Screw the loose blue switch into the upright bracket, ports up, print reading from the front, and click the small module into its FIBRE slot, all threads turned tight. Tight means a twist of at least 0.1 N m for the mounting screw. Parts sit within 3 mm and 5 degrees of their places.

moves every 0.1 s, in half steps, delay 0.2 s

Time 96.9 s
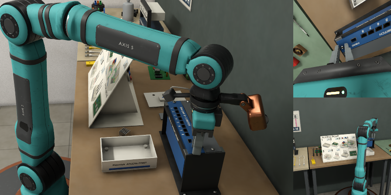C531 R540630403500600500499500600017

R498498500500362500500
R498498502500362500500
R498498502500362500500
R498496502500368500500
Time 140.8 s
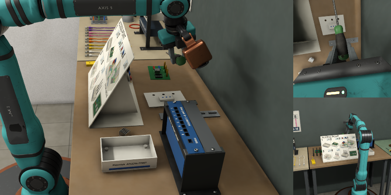C531 R536610499516593532594475524032

R540582641509500509500
R540582641507498507500
R542582640507498507500
R540582641507498507500
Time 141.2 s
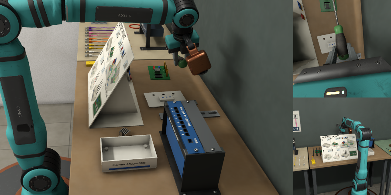C531 R543626527509592538596482521032

R542582640507498507500
R542582638509498507500
R542582638509498507500
R540580635507498507500
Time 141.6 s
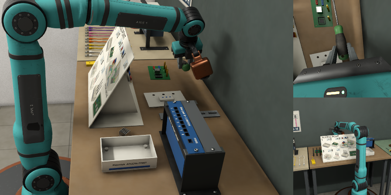C531 R550638548504592540597486522032

R534572621507498505500
R528564600504498504500
R518554562
R509548533
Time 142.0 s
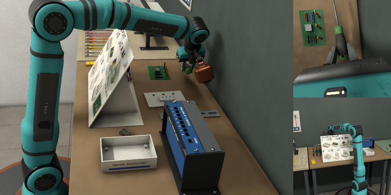C531 R557653572499590543597490523032

R503540510
R500530502
hold
hold
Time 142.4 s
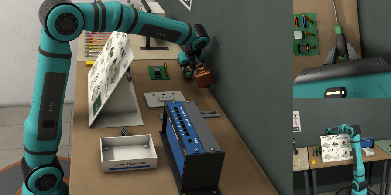C531 R558660576499590544597490523032

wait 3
R498500498
R498500496
hold
hold
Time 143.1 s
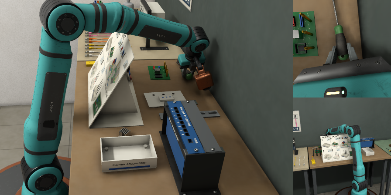C531 R559662576499590544597490523032

hold
R498496500500500500500
hold
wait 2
R498498498500500500516
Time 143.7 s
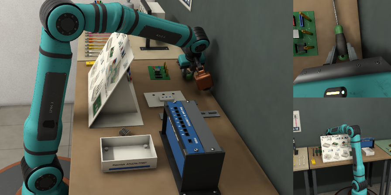C531 R559662576499590544597490523032

hold
hold
hold
R496496500
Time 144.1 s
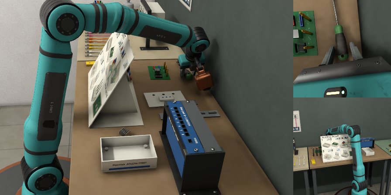C531 R559662576499590544597490523048

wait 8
R496480500
R494460501
R482430504498496498500
R465412510496488496500
R430412523491476491500
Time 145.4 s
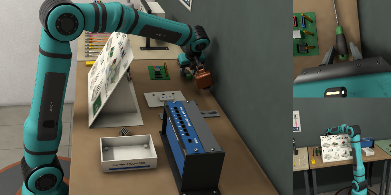C531 R558660576499590544597490523048

R397426536487464487500
R372444547482456486500
R360456550480450486500
R356462549479450486500
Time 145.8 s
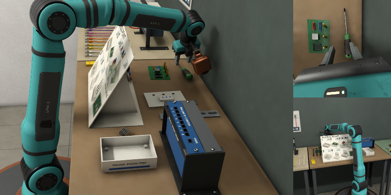C531 R549646579498592540593487534048

R354464549477448486500
R354464549477450486500
R356464551475450488500
R356464549475450490500
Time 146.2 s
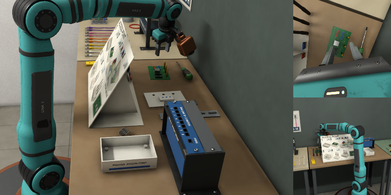C531 R525639588496596527578486561048

R356466549475448490500
R352476543477442492500
R349488537479434492500
R348506527485422493500
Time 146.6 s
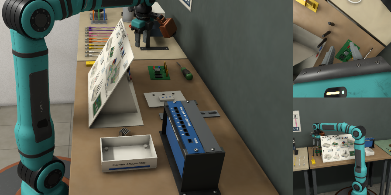C531 R501633596498599511555492583048

R349522517492412497500
R366540509496416500500
R392550505500430502500
R432554503500454502500
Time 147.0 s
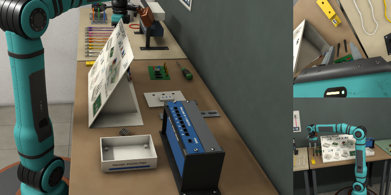C531 R472634602501600500507500600048

R464548500502476502500
R486532499
hold
hold
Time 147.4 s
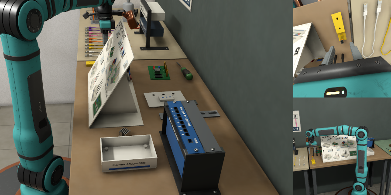C531 R461642603501600500481501598048

R498500498500500500500
hold
hold
hold
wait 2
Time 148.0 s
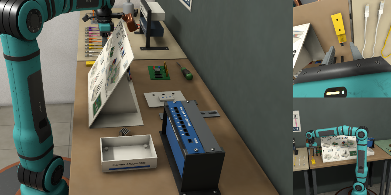C531 R460644603500600500480500598048

R500512498500500500481
R500528498
R500540500
R498538500
R498526500
R498512498
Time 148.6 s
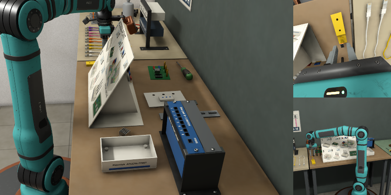C531 R461649603500600500480500598029

hold
hold
hold
R498498498500500500471
